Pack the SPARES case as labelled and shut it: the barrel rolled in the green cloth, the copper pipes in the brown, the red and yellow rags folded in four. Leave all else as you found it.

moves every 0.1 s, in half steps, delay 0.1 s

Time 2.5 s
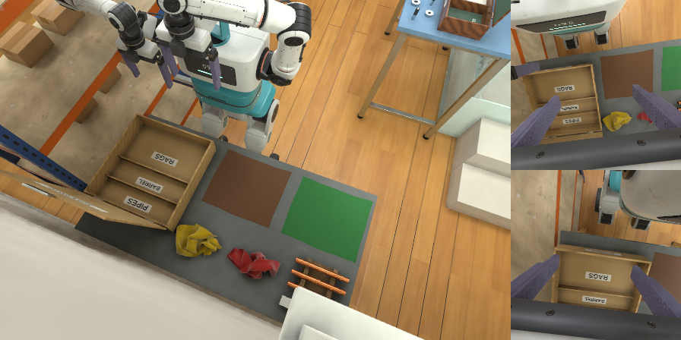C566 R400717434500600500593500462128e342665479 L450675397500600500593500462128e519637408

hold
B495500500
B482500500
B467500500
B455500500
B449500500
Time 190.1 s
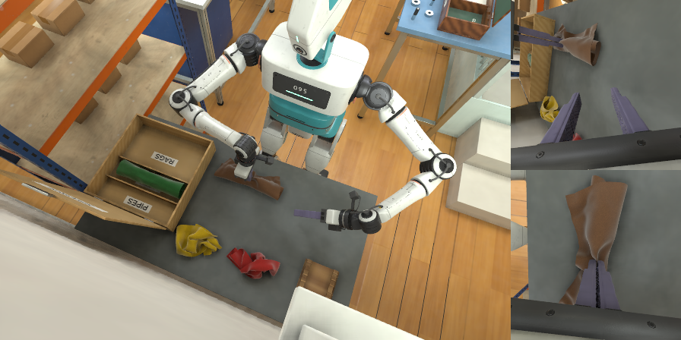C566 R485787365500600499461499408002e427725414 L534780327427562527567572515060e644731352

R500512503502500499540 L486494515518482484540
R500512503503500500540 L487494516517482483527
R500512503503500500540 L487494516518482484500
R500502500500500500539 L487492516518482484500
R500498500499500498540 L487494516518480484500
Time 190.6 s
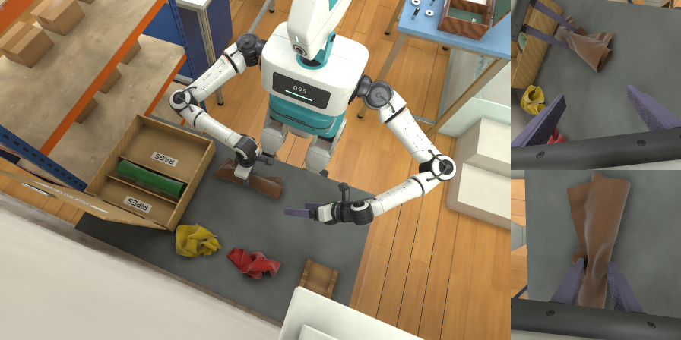C566 R485788366500600500461500408052e428726414 L530778331432569526573557538110e642729349

R500492500498500494540e490490510 L487500519516480484500
R500486503496498491500 L488506521514478485500
R498482504495498489500 L487506524514476485500
R498482504495500486500 L487508524514476485500
R498484504495500486500 L487508524514478485500
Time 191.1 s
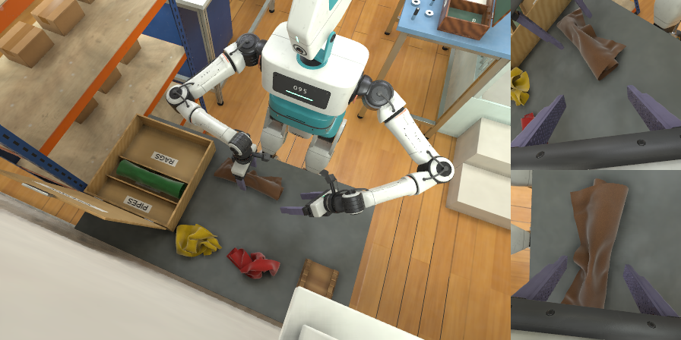C566 R485785366507600497462500408100e424724418 L527779337438575523569539560110e639728347

R500484503495500486500 L489508523514478485500
R500484503495500486500 L489508523512476486500
R500484503496500488500 L490508524511476485500
R498490501498500494500 L489508525513478484500
L487506524514478485500
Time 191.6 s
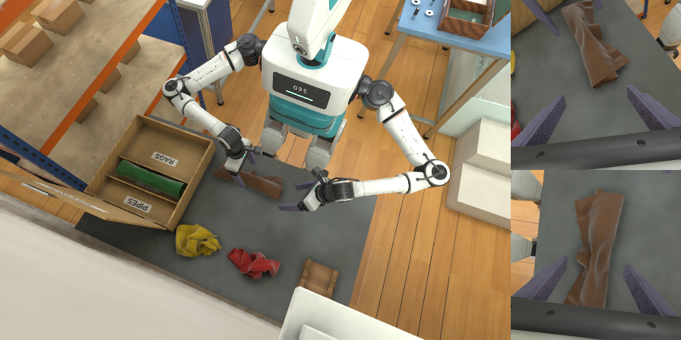C566 R484781367519598492462500408100e420724426 L524781343444581519558521578110e636729344

R500500500 L487508524514476485500
L489508525514476485500
L489508525514478485500e472498485
L491508521512478486500
L495504513506486491500
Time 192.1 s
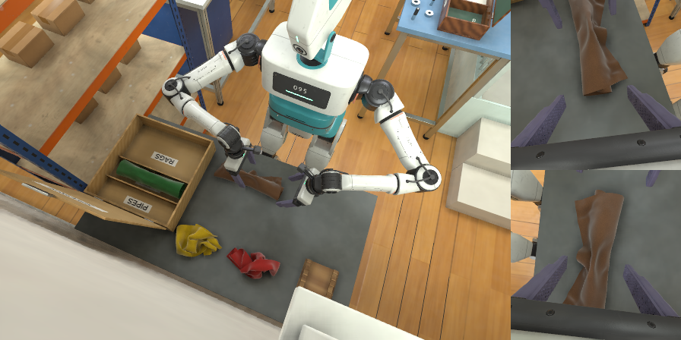C566 R484781367519598492462500407100e420724426 L520783350452586519541503591110e628729341

hold
hold
L500500500
L498502501500500500486
L491514504503500500500
L482524506
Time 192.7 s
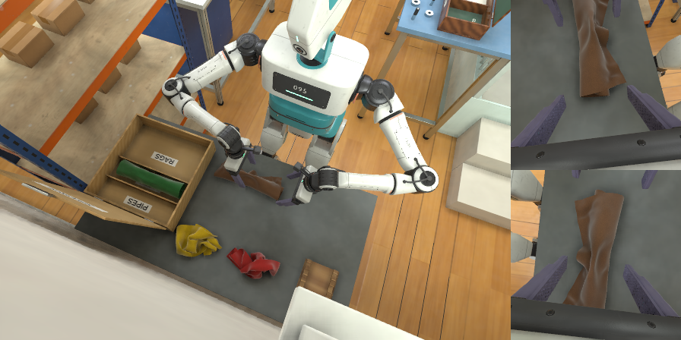C566 R484781367519598492462500407100e420724426 L520784351454587518538501593110e626729339

L477528506
L479528505
L483526507500502500500
L488522504
L488518504
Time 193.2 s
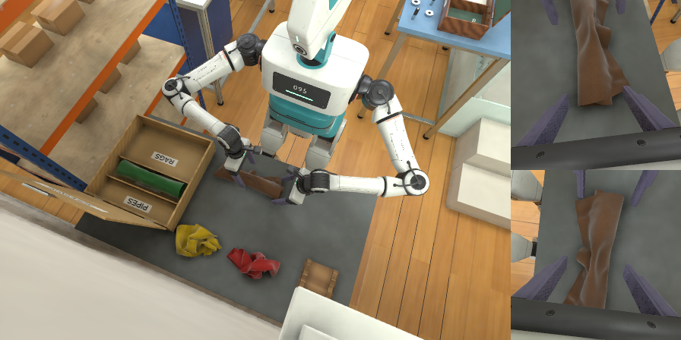C566 R484781367519598492462500407100e420724426 L514791353454587520539499592096e621734339

L490518503
L494512502
hold
hold
L501500502500500500482
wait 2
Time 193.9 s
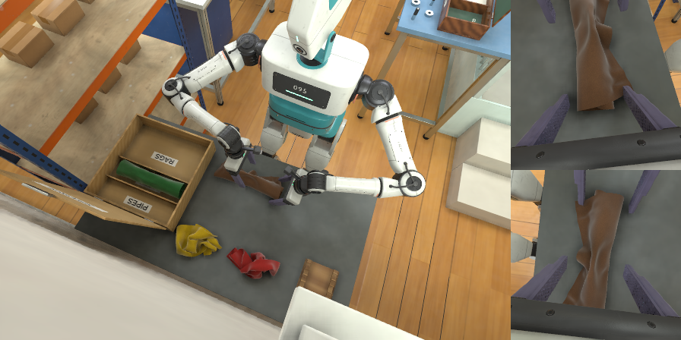C566 R484781367519598492462500407100e420724426 L513794354454587520539499592096e619736339

hold
hold
hold
L500500500500500500489
hold
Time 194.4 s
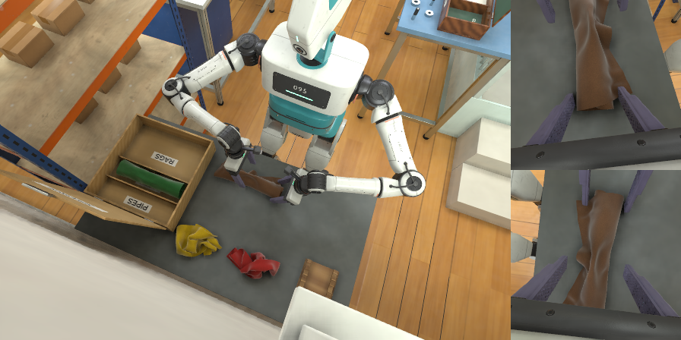C566 R484781367519598492462500407100e420724426 L513794354454587520538499592078e619736339

L500500500500500500490
L500500500500500500490
L500500500500500500497
hold
L500500500500500500490
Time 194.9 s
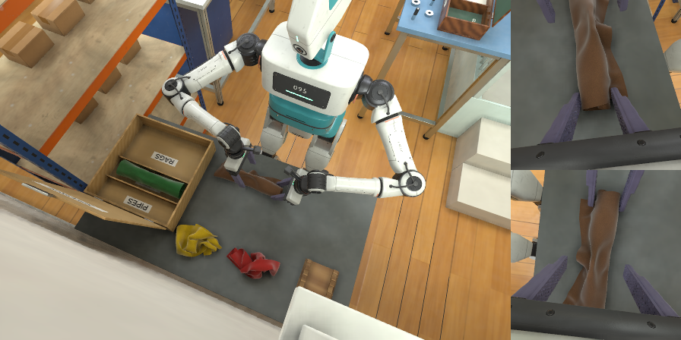C566 R484781367519598492462500407100e420724426 L513794354454587520538499592054e619736339

hold
L500500500500500500497
hold
L500500500500500500490
hold
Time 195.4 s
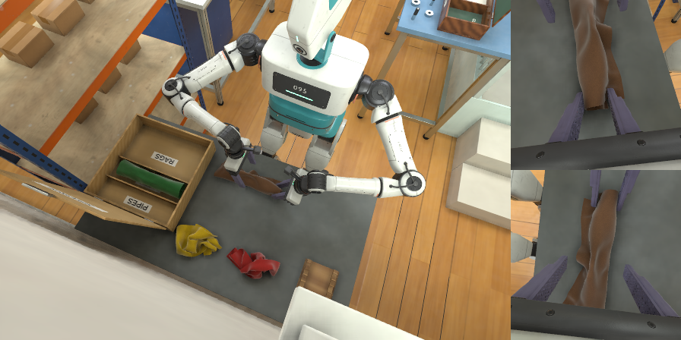C566 R484781367519598492462500407100e420724426 L513794354454587520538499592041e619736339

hold
hold
L500500500500500500490
hold
L500500500500500500497
hold
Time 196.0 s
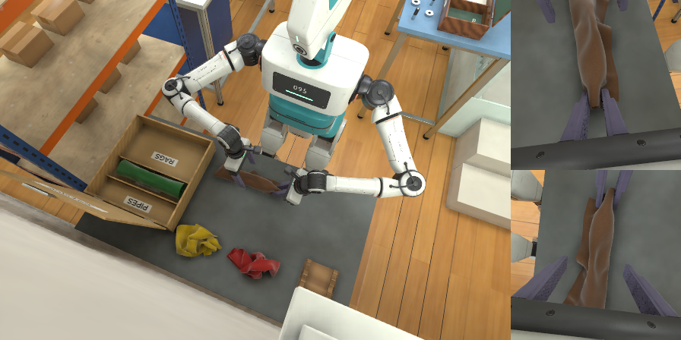C566 R484781367519598492462500407100e420724426 L513794354454586520538499592021e619736339

L500500500500500500491
L500500500500500500491
L500500500500500500495
L500500500500500500495
hold
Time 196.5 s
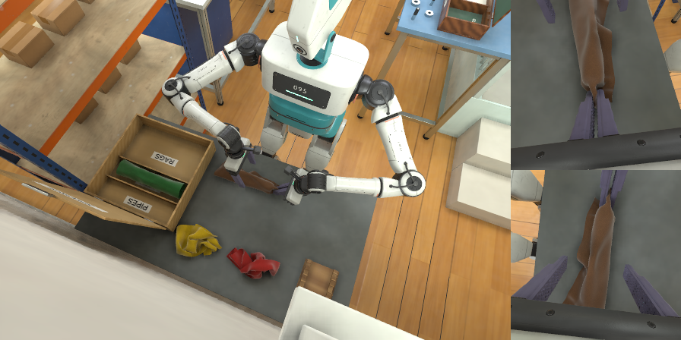C566 R484781367519598492462500407100e420724426 L513794354454586520539499592006e619736339

hold
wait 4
L499492498
L499484498
L499480498
L498480501
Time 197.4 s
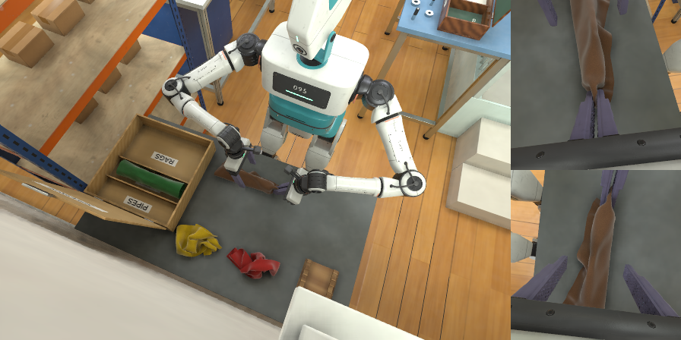C566 R484781367519598492462500407100e420724426 L513792353454587520539499592006e619735339

L497480500
L497478500
L497480500499500498500
L497482502498498497500
L497482502498498497500
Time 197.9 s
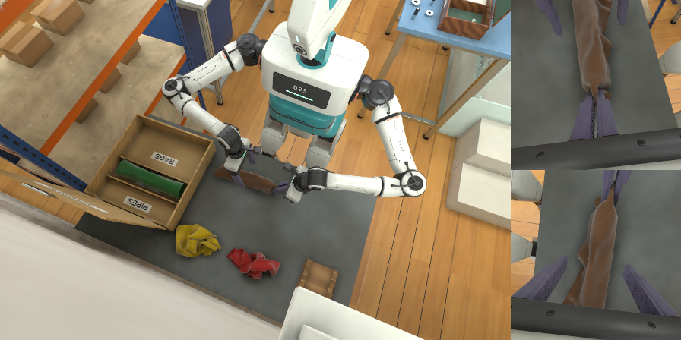C566 R484781367519598492462500407100e420724426 L512787353455587519538500592006e618733338

L496482501498500497500
L496482501499500496500
L496482501499500496500
L496482501498500497500
L497484502498500497500
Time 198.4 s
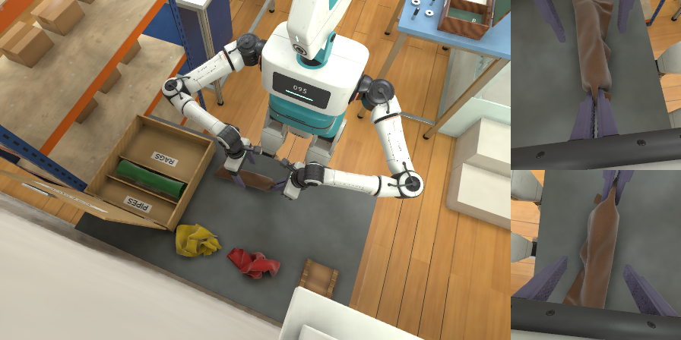C566 R484781367519598492462500407100e420724426 L511782354458589517538500593006e614730336

L497488502
hold
hold
hold
hold
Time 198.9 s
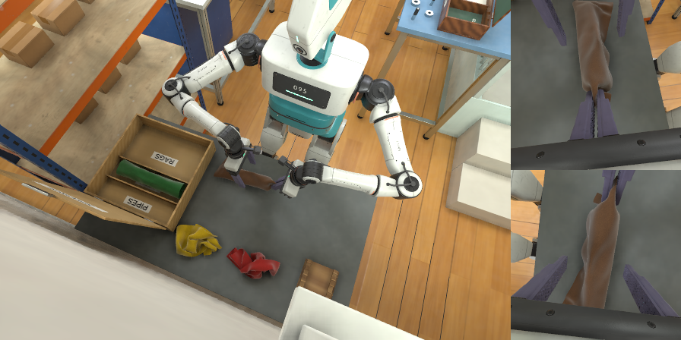C566 R484781367519598492462500407100e420724426 L510780354459590516538500593006e612729335

R500516497500500500494
R500530493
R500534493501500502500
R500532493501500502494
R503528493498500501494
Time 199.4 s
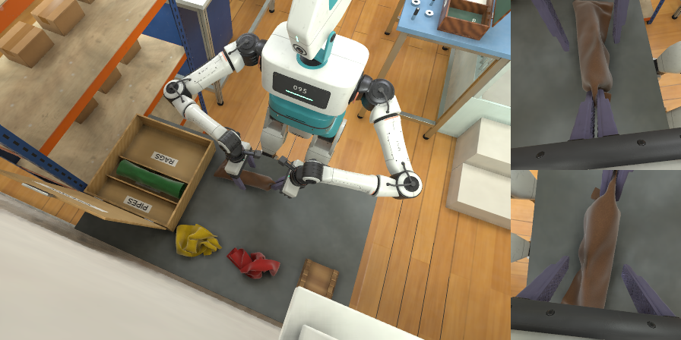C566 R484787366518598493462501407091e420726426 L510780354459590516538500593006e612729335

R503524498
R504522499
R503520498
R503520498
R504520499
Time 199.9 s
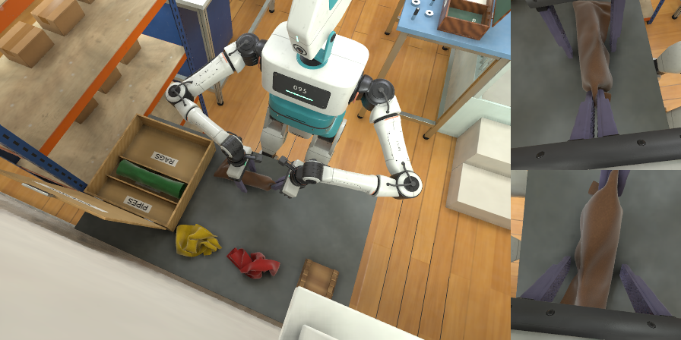C566 R485793365518598492462500407088e422729425 L510780354459590516538500593006e612729335

R503512500
R500504500
hold
R500500500500500500494
hold
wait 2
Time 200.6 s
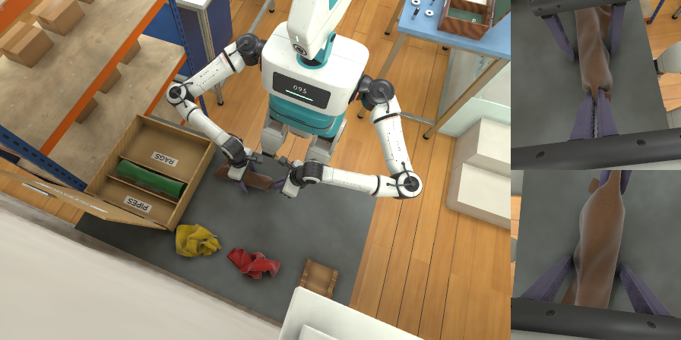C566 R485795365518598492462500407088e422731425 L510780354459590516538500593006e612729335

R500500500500500500495
hold
R500500500500500500494
hold
hold
